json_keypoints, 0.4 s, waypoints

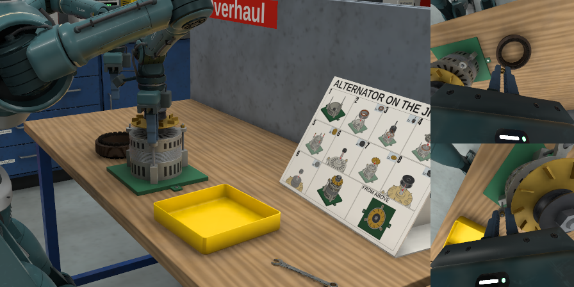R 357 -49 132, 0 0 -100, 54 84 0, 14. L 344 202 185, 0 0 -100, 35 94 0, 9. Base. Camera -105 -1289 547, 43 85 -31, 89 -45 1
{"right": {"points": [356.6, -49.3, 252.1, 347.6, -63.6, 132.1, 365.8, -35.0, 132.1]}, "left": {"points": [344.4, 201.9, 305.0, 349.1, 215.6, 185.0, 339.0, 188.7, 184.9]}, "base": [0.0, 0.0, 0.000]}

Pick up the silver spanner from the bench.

{"right": {"points": [359.2, -61.6, 285.7, 351.0, -76.5, 165.8, 366.7, -46.4, 165.7]}, "left": {"points": [344.4, 148.1, 301.5, 347.6, 157.7, 181.5, 340.6, 138.9, 181.4]}, "base": [-0.1, 0.0, 0.000]}
